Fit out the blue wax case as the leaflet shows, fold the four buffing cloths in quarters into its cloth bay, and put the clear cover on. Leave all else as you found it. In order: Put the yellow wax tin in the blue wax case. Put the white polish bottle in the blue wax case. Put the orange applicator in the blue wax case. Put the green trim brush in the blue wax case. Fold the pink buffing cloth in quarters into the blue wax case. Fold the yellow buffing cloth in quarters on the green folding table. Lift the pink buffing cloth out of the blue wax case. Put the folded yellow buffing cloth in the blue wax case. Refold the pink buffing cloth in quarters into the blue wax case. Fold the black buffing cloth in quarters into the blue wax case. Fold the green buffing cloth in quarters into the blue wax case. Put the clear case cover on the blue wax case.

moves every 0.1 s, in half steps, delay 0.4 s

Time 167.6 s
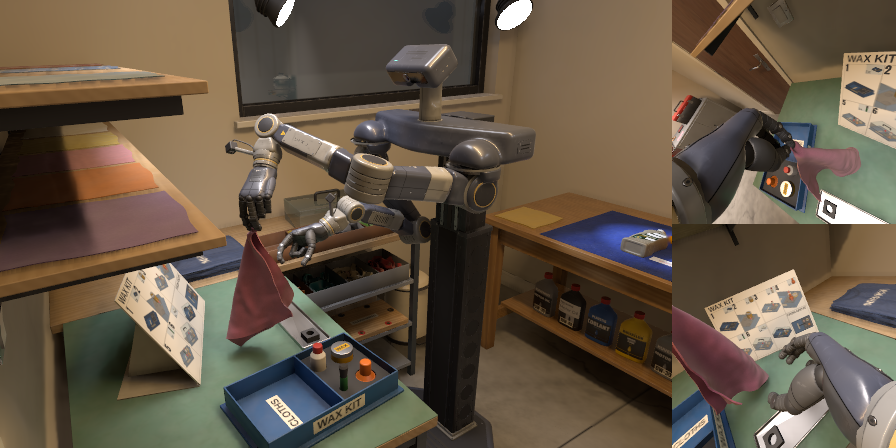C521 R465642556471557423406500535055t515512624i524582626m507581625r490540566l479539560e563649626 L449600515500600500524500597000t516450621i526447625m502449624r490457556l478458551e517567498

hold
hold
hold
hold
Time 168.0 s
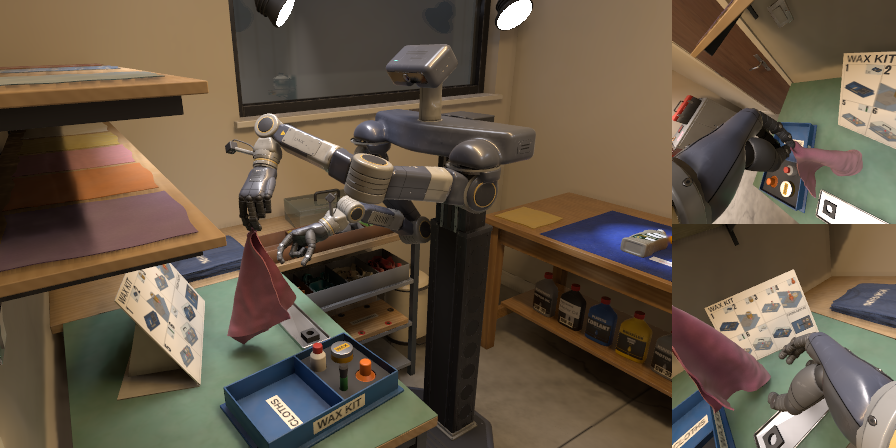C521 R465642556471557423406500535055t515512624i524582626m507581625r490540566l479539560e563649626 L449600515500600500524500597000t516450621i526447625m502449624r490457556l478458551e517567498

hold
hold
hold
hold
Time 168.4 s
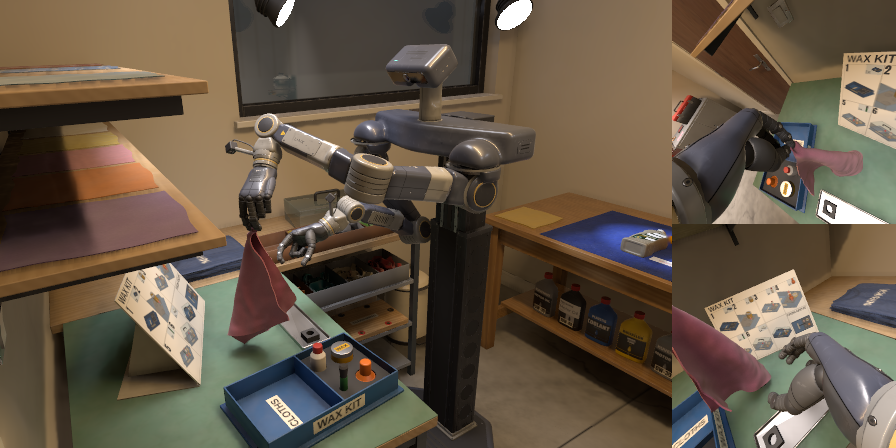C521 R465642556471557423406500535055t515512624i524582626m507581625r490540566l479539560e563649626 L449600515500600500524500597000t516450621i526447625m502449624r490457556l478458551e517567498

hold
hold
hold
hold
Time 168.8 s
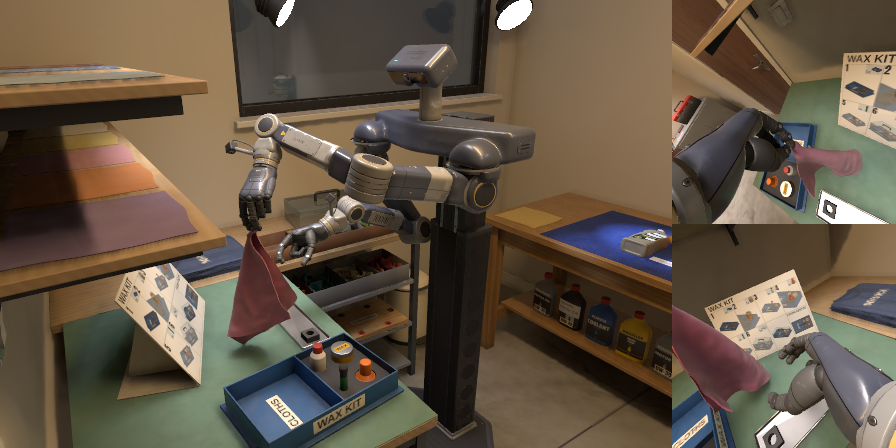C521 R465642556471557423406500535055t515512624i524582626m507581625r490540566l479539560e563649626 L449600515500600500524500597000t516450621i526447625m502449624r490457556l478458551e517567498

hold
hold
hold
hold
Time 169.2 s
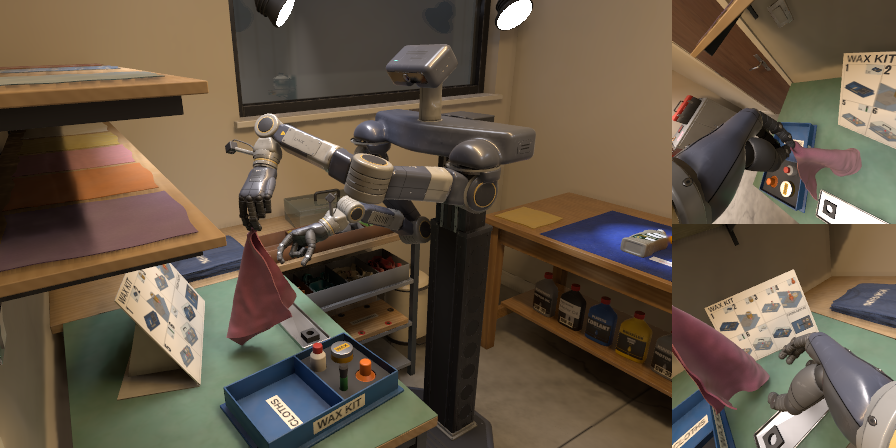C521 R465642556471557423406500535055t515512624i524582626m507581625r490540566l479539560e563649626 L449600515500600500524500597000t516450621i526447625m502449624r490457556l478458551e517567498

hold
R506502491t500503501i499498500m500498501
R509504477500502500500t500505501i499496500m500496501
R514504462t500505500i500495499m500495500
R516506452500502500500t500504500i500495500m500496500
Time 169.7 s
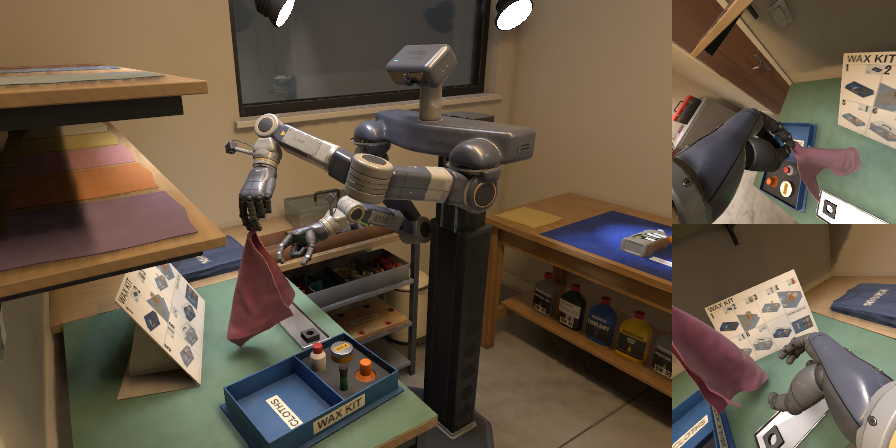C521 R465642556471557423406500535055t515512624i524582626m507581625r490540566l479539560e563649626 L449600515500600500524500597000t516450621i526447625m502449624r490457556l478458551e517567498

R516506450500502500500t500503499i500498499m500498499
R516506452500504500500t501510499i499495500m500495499r500500498l500500498
R516508452t500502500i500498500m500498500r500500501l500501500
R514512452t500506500i500496500m500496500r500500499l500500499
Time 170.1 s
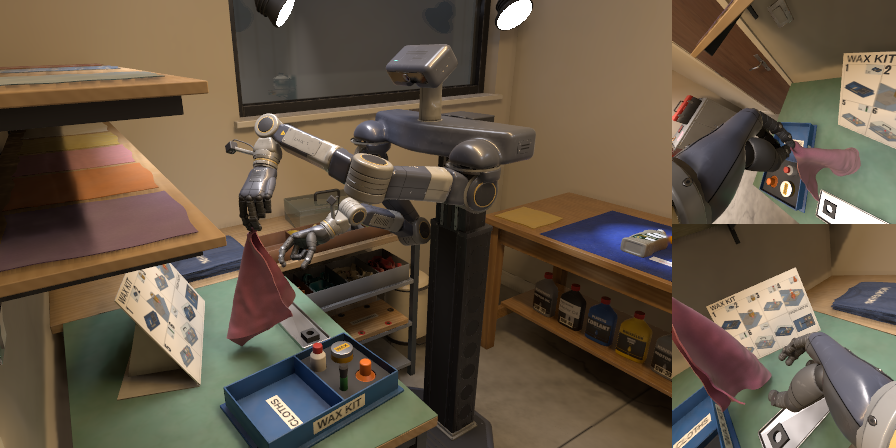C521 R467643550470557424407500536046t515517624i524578625m507577625r490540566l479539560e560651624 L449600515500600500524500597000t516450621i526447625m502449624r490457556l478458551e517567498

R505518454t500495500i501502500m500502500r500500501l500500501
R497522455t500496500i500502500m500502500
R490526457500502500500
R487528461
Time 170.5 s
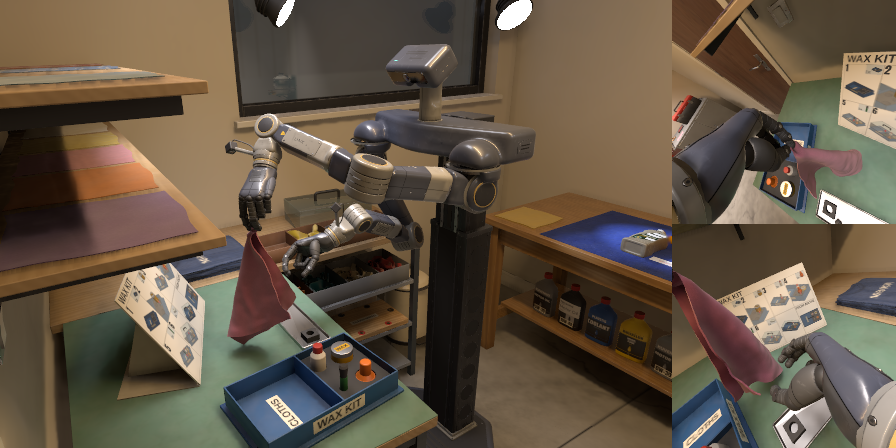C521 R470645537469558424408500538036t515522624i523573625m507573625r490540566l479539559e553655621 L449600515500600500524500597000t516450621i526447625m502449624r490457556l478458551e517567498

R490522469
R494514480
R498506491
hold
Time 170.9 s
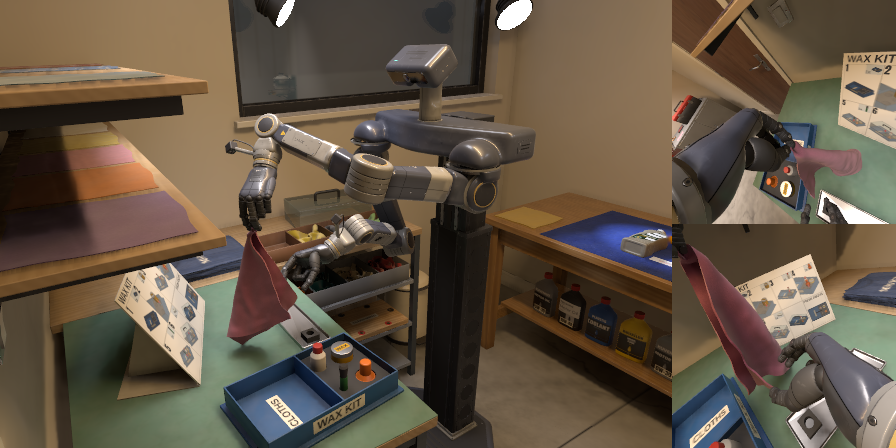C521 R468650529468558425408500539041t515519624i523575625m507575625r490540566l479539559e547656616 L449600515500600500524500597000t516450621i526447625m502449624r490457556l478458551e517567498

hold
hold
hold
hold
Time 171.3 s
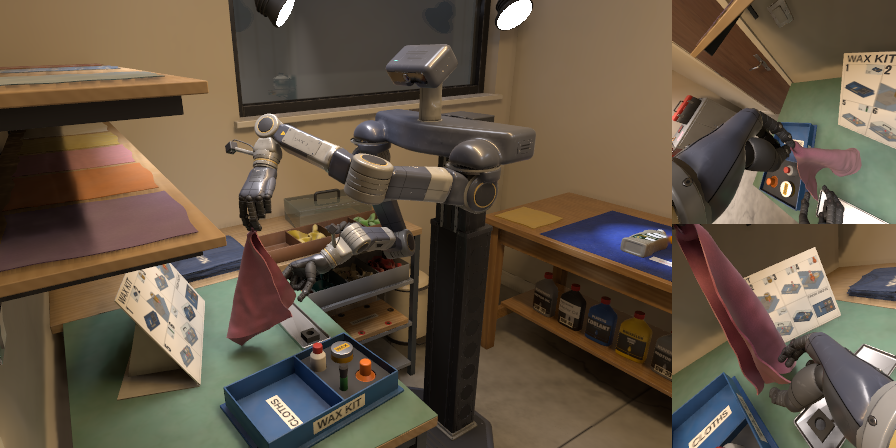C521 R467653525468558425408500539042t515519624i523575625m507575625r490540566l479539559e548656613 L449600515500600500524500597000t516450621i526447625m502449624r490457556l478458551e517567498

R504500503
hold
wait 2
Rt500501500
Rt500505500i500495500m500496500
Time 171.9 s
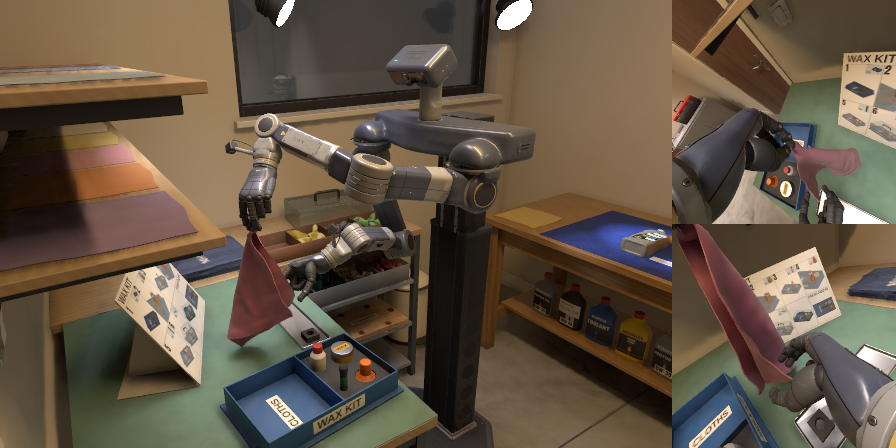C521 R467653525468558425408500539042t515519624i523575625m507575625r490540566l479539559e548656614 L449600515500600500524500597000t516450621i526447625m502449624r490457556l478458551e517567498

hold
Rt500504500m500496500
Rt500503500i500495500m500496500
Rt500503500m500496500
Rt500503500i500495500m500496500
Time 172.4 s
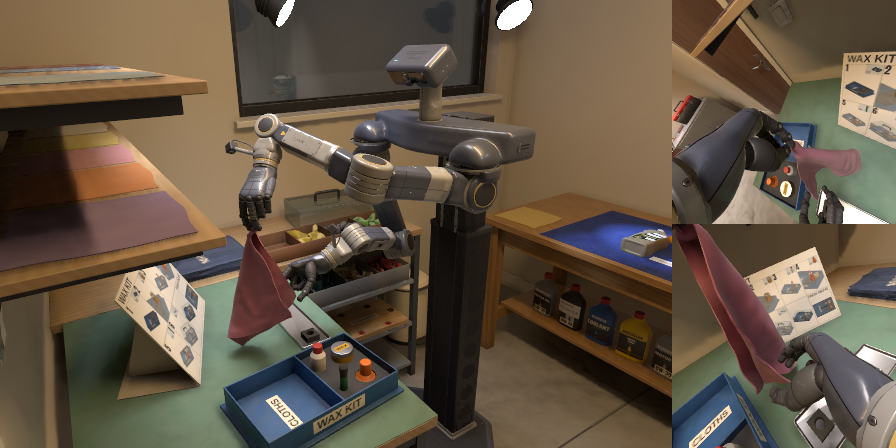C521 R467653525468558425408500539035t515522624i523572625m507572625r490540566l479539559e548656614 L449600515500600500524500597000t516450621i526447625m502449624r490457556l478458551e517567498

Rt500503500i500495500m500496500
Rt500503500i500495500m500496500
Rt500504500i500495500m500496500
Ri500495500m500496500
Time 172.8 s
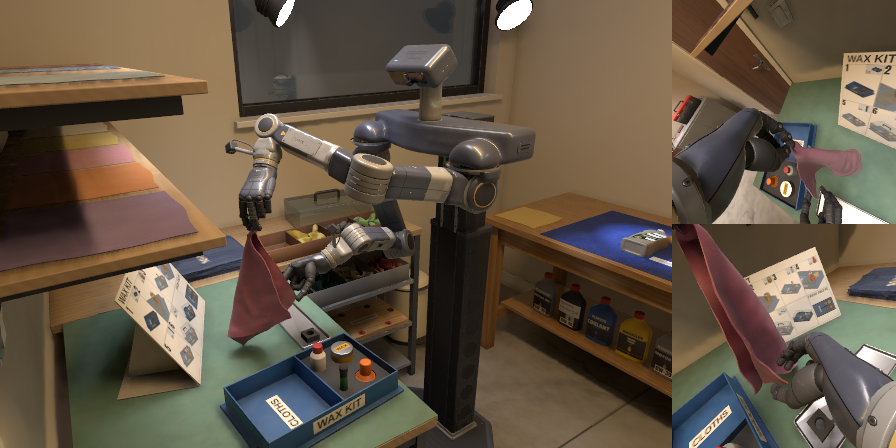C521 R467653525468558425408500539027t515526624i523567625m507568625r490540566l479539559e548656614 L449600515500600500524500597000t516450621i526447625m502449624r490457556l478458551e517567498

Rt500504500i500495500m500496500
Rt500504500i500495500m500495500
Ri500495500m500495500
Rt499504500i500495500m500495500
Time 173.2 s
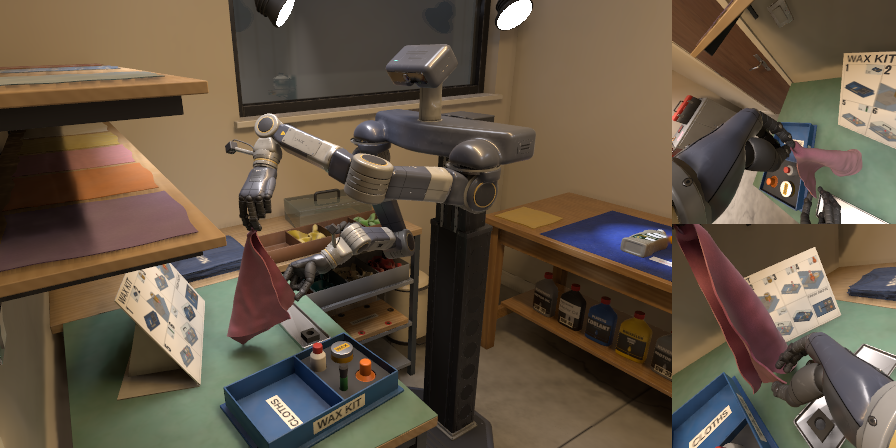C521 R467653525468558425408500539017t515529624i523560625m506563625r490540566l479539559e548656614 L449600515500600500524500597000t516450621i526447625m502449624r490457556l478458551e517567498

Rt499504500i500494500m500495500
Rt500504500m500495500
Rt500504500i500496499m500495500
Rt500504500i500495498m500495500
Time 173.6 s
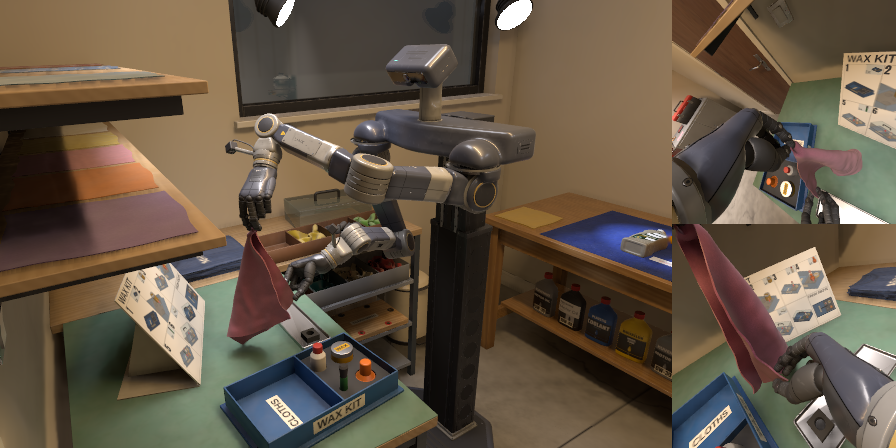C521 R467653525468558425408500539007t515534624i524554626m506557625r490540566l479539559e548656614 L449600515500600500524500597000t516450621i526447625m502449624r490457556l478458551e517567498

Rt500505500i500496499m500495500
Rt500506500m500495500
Rt500507499
Rt501510497i498496498m499495497
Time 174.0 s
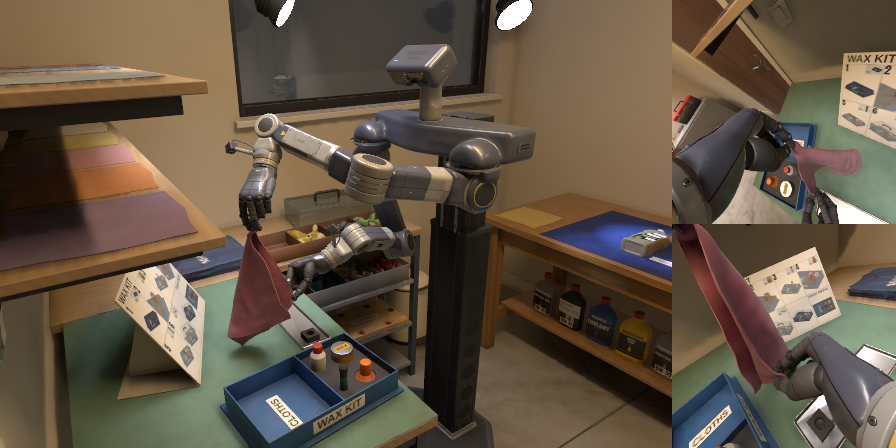C521 R467653525468558425408500539000t515537625i524550625m507551626r490540566l479539559e548656614 L449600515500600500524500597000t516450621i526447625m502449624r490457556l478458551e517567498

Rt502519494i497492497m498490495r500500498l500500498
Rt503526489i496489495m498487492r500500497l501500497
Rt503526489i496488495
Rr500500497l501501497
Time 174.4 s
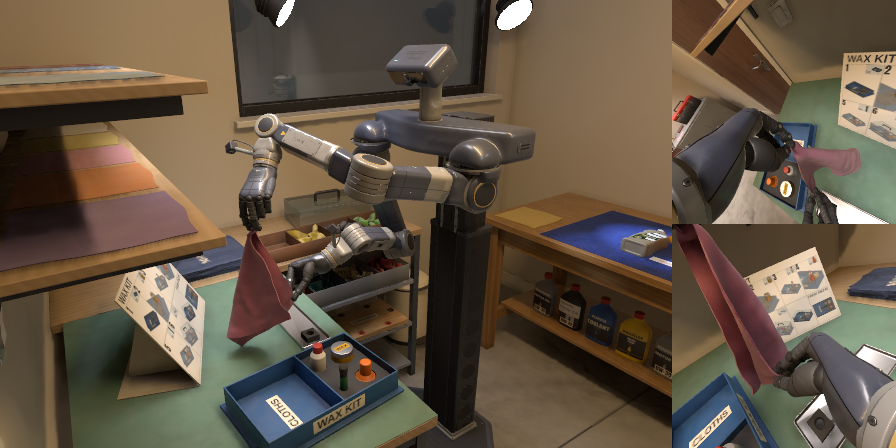C521 R467653525468558425408500539000t515538626i524549625m507550627r490540566l479539559e548656614 L449600515500600500524500597000t516450621i526447625m502449624r490457556l478458551e517567498

Rr500500497
Rt503524490l500500498
Ri495491496r500500497l500500498
Rl500500498
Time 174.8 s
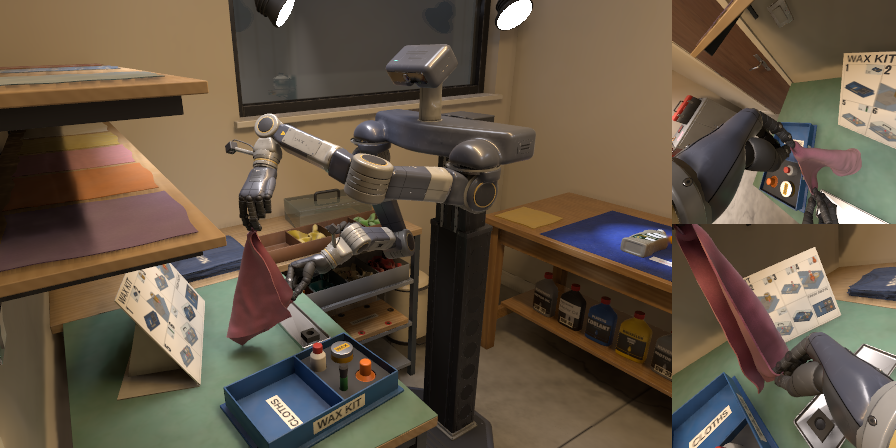C521 R467653525468558425408500539000t514540625i525547625m505549626r490540562l479540556e548656614 L449600515500600500524500597000t516450621i526447625m502449624r490457556l478458551e517567498

Rr500501497l500501498
Rl500501498
hold
Rr500501499l500501499
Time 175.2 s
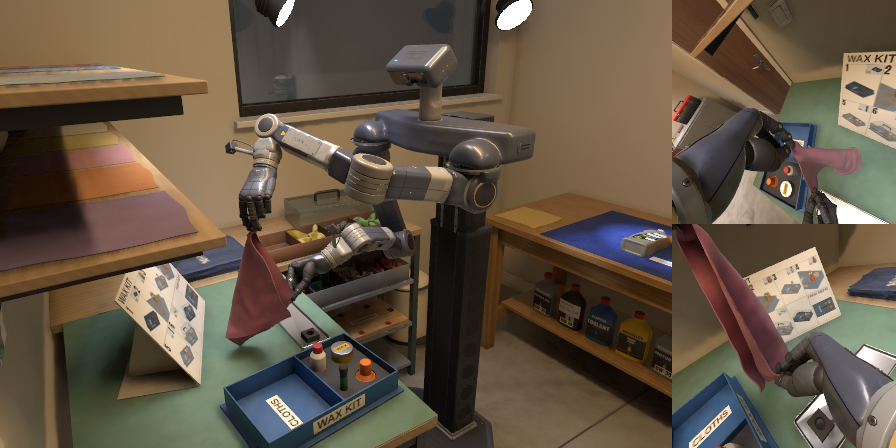C521 R467653525468558425408500539000t514540625i525547625m505549626r490540559l479540553e548656614 L449600515500600500524500597000t516450621i526447625m502449624r490457556l478458551e517567498

hold
Rt504525489i495489495m500487492r499501499 Lt503481489i495513494
R496502509502496500500t504527488m500486492r499501499 L504500501500504500500t502482490m503511493
R489504522506490501500t504528488i495488495 L506504501500510500500t502483491i495512495m503511494
R483502535510484502500i496487494r500501499 L506508501500518500500t502484491m503510494
R477500544512480502500 L508510502500524500500t502484492i496512495
R472498549514480503500 L510512500500528500500t501485492e519504467
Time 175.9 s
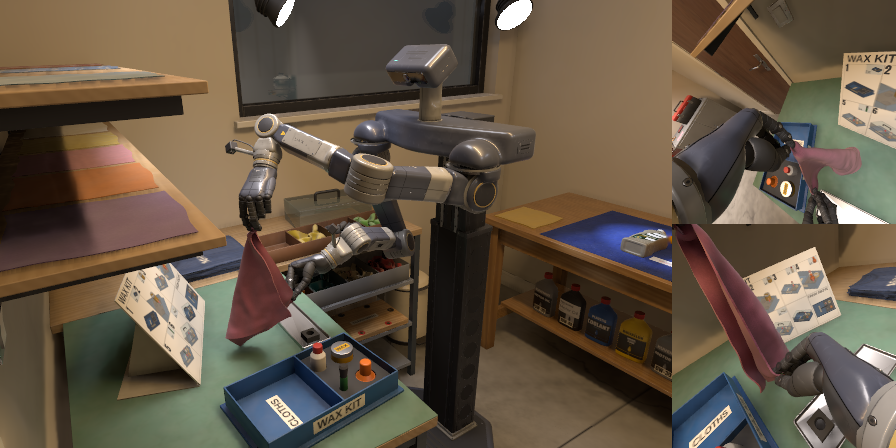C521 R467653525468558425408500539000t514540625i524548625m505549626r490542557l478542551e547657615 L449600515500600500524500597000t516450621i526447625m502449624r490457556l478458551e518568498

R472496549516480503500 L510514500500528500500
R470492547516478503500i495489495 L511514498500528500500
R469490545516478503500 L510514500500528500500m498511494
R469488545516478503500 L510512502500528500500
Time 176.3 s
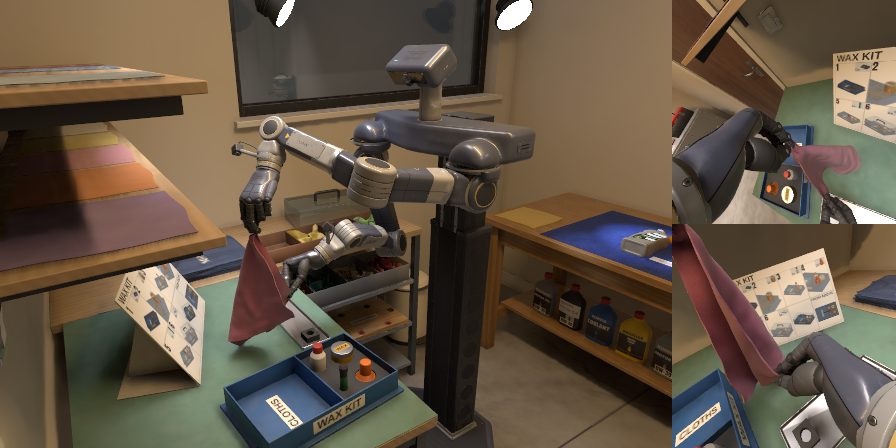C521 R462654533477563426404496527000t514540625i524547624m505549626r490543556l478542551e543657621 L450602515500600500539500592000t517450621i525446625m507448625r490457556l478458551e521569492

R469484543516478501500 L510512502500528500500i495512495
R470480537514478501500 L510512500502528500500t501485493
R471478535514478503500 L510512500502528500500e524510472
R471478533516478503500 L510512500500528500500e523508474
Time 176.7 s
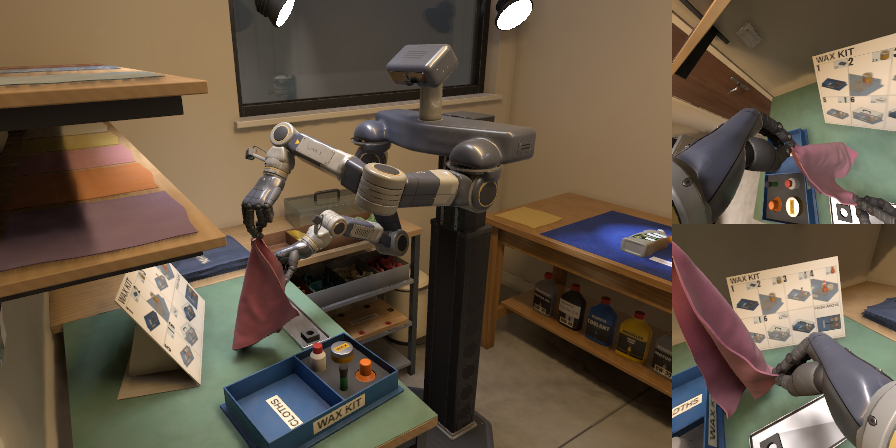C521 R456653543487571431401492511000t514541625i524547624m505549626r490543556l478542551e540658621 L452605515500600500557500582000t517450621i526446625m506448625r490457556l478458551e525571485

R473474531516478503500 L510512500500528500500e523512474
R474472529516478503500 L508514500500528500500
R472470527514480503500 L510514500500528500500
R473468523514478501500 L510512500500528500500
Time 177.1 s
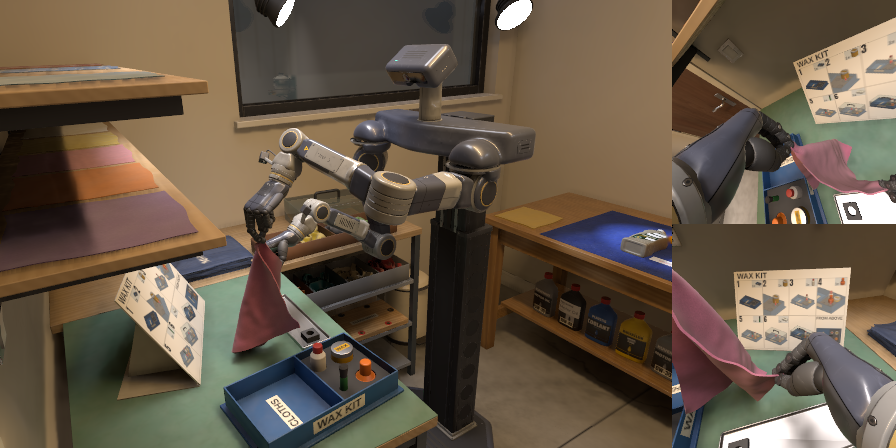C521 R449649552497578437401490493000t514541625i524547624m505549626r490543556l478542551e526660623 L453608515500600500573500568000t516450621i524445626m506448625r490457556l478458551e530574479

R474466519516478501500 L510512500502528500500
R474464517516478503500 L510512500502528502500
R477462516514478503500 L510514500500530502500
R477460512514478503500e420456523 L510514500500530500500e522514484
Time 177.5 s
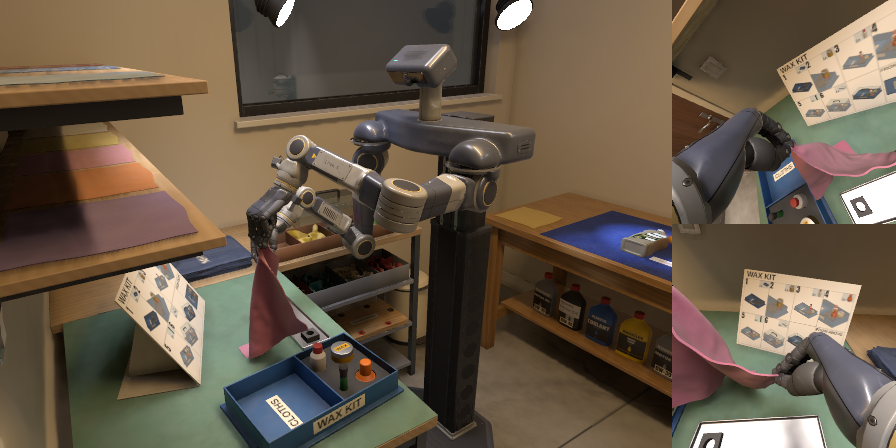C521 R442643559506585448404491474000t515541625i524547624m505549626r490543556l478542551e507657628 L455612515501600499587500549000t516450621i524445626m506448625r490457556l478458551e534577474

R478460508514478503500e421452519 L510512500500528500500t502485492
R480458506514480503500e426450512 L510512500500528500500
R481456504514480503500 L510512500500528500500
R484456501516478503500 L510512500502528500500
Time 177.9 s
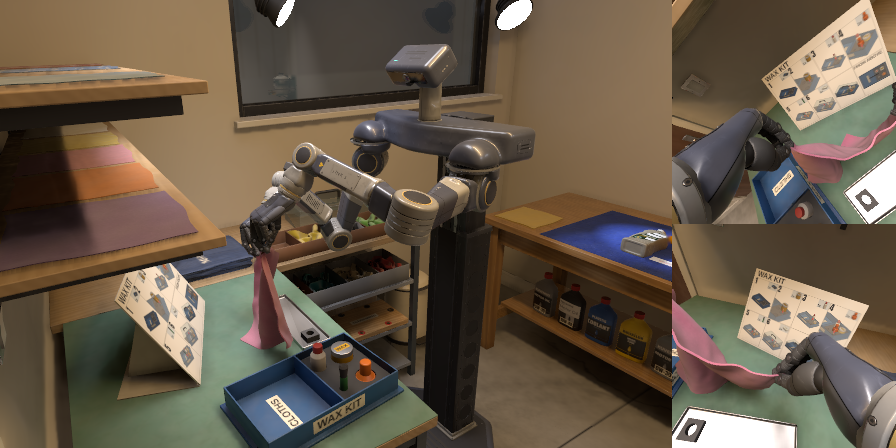C521 R437635562512591460410493457000t515541625i524547624m505549626r490543556l478542551e489649633 L457615515500600500596500528000t516450621i523445626m506448625r490457556l478458551e539581470

R484456497514478503500 L510514500502528500500
R489462494512482502500 L510510500500522500500
R493470495510486502500 L508506500500516500500
R496482497 L506504499500510500500
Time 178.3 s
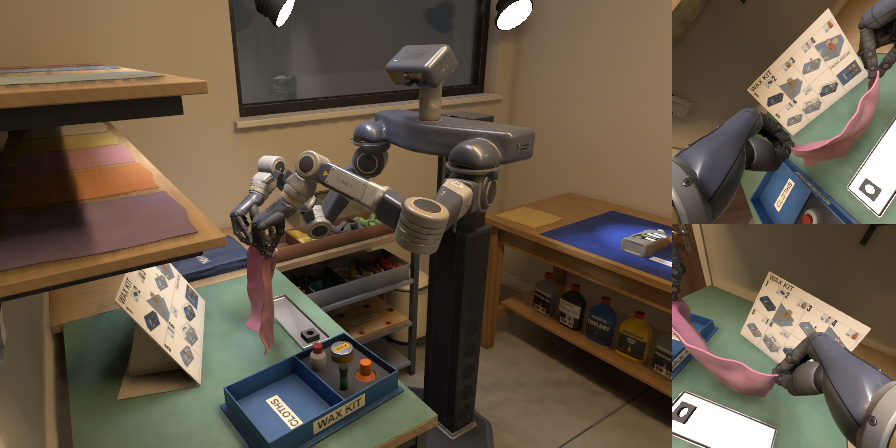C521 R432626564516595472418497442000t515542625i524547624m505548626r490543556l478542551e474638634 L458618515500600500600500507000t515451621i523445626m506448625r490457556l478458551e544586467

hold
R504498501500500500500
hold
hold
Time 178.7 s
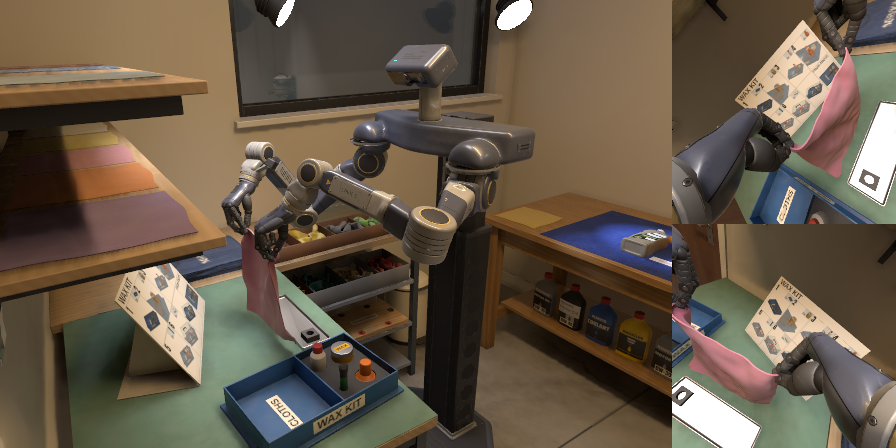C521 R430620563517597481425500434000t515542625i525547625m505548626r490543556l478542551e466630633 L460620515500600500600500494000t515452621i523445626m506448625r490457556l478458551e546589466

hold
hold
hold
hold
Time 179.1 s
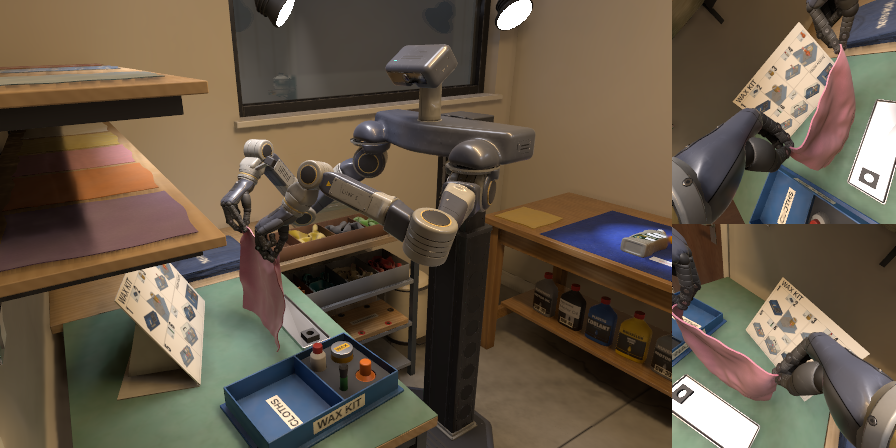C521 R430620563517597481425500434000t515542625i525547625m505548626r490543556l478542551e466630633 L460620514500600500600500494000t515452621i523445626m506448625r490457556l478458551e546589466

hold
hold
hold
hold
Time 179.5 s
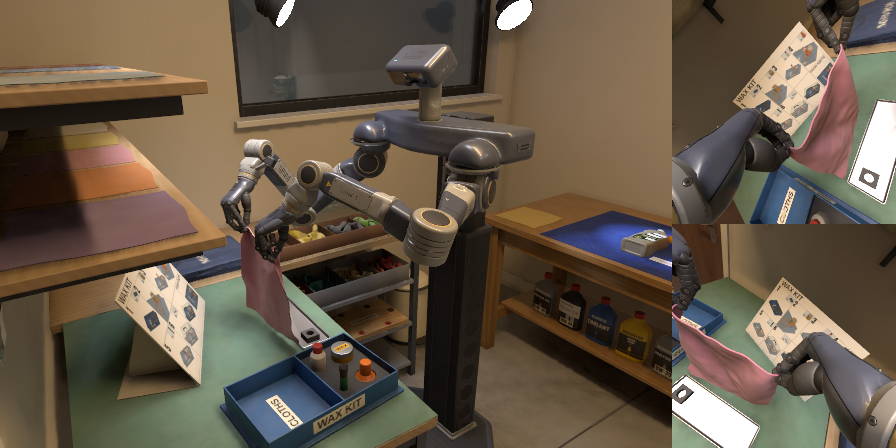C521 R430620563517597481425500434000t515542625i525547625m505548626r490543556l478542551e466630633 L460620514500600500600500494000t515452621i523445626m506448625r490457556l478458551e546589466

hold
hold
hold
hold
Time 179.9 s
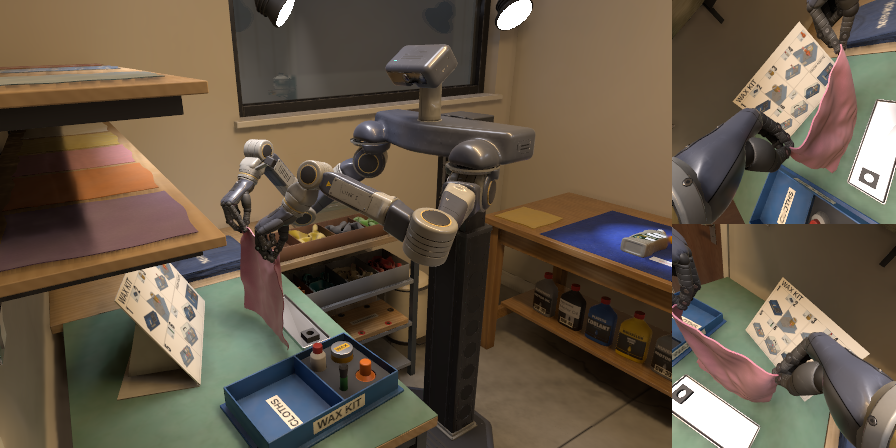C521 R430620563517597481425500434000t515542625i525547625m505548626r490543556l478542551e466630633 L460620514500600500600500494000t515452621i523445626m506448625r490457556l478458551e546589466

hold
hold
hold
hold
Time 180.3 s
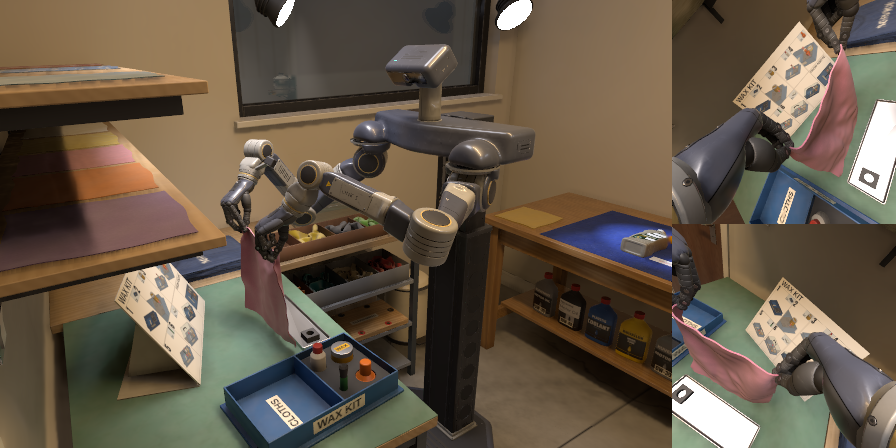C521 R430620563517597481425500434000t515542625i525547625m505548626r490543556l478542551e466630633 L460620514500600500600500494000t515452621i523445626m506448625r490457556l478458551e546589466

hold
hold
hold
hold
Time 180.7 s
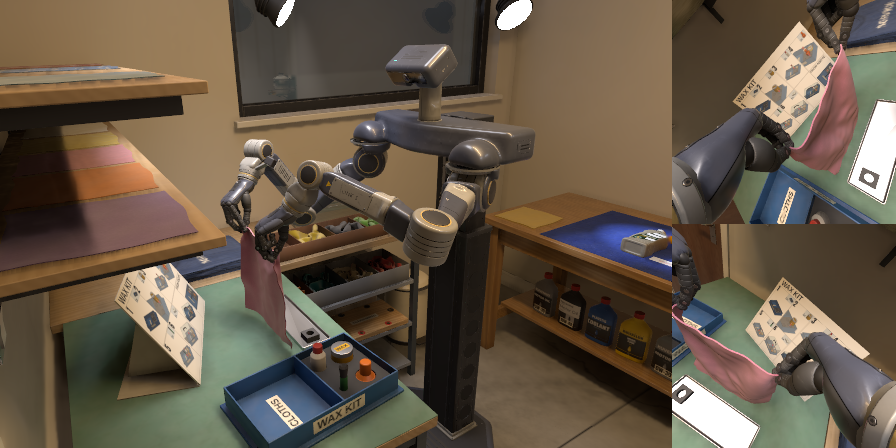C521 R430620563517597481425500434000t515542625i525547625m505548626r490543556l478542551e466630633 L460620514500600500600500494000t515452621i523445626m506448625r490457556l478458551e546589466

hold
hold
hold
hold
